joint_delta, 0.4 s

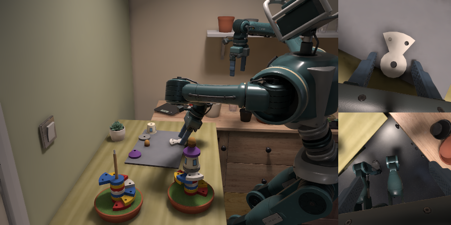R joints 123 54 -97 118 -64 98 -115, 361 -208 298, 0 0 -100, 0 -100 0, 110. L joints 89 20 -113 102 -119 84 130, 470 107 33, 35 30 -89, 65 -76 0, 59. Torso joints 321. Base. Camera -192 1098 649, 55 -74 -38, -81 -59 -1

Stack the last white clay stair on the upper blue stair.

L493498497495493496501500
